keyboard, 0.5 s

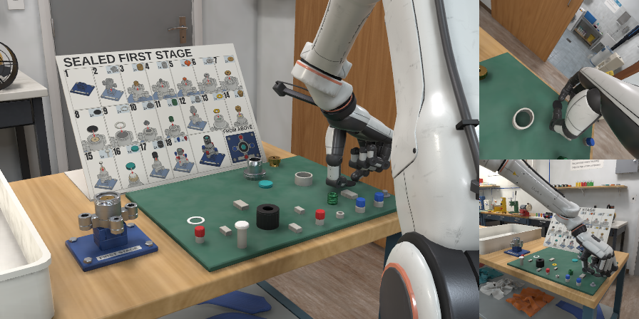R 227 398 1002, 0 100 1, 76 -1 65, 10, tips 25 43 155, 25 88 157, 9 62 93, -14 58 83, -31 58 75. Base. Camera 406, 0 32 95, 100 0 0

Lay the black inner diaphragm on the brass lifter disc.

> a29 r19 s17 q2 x10
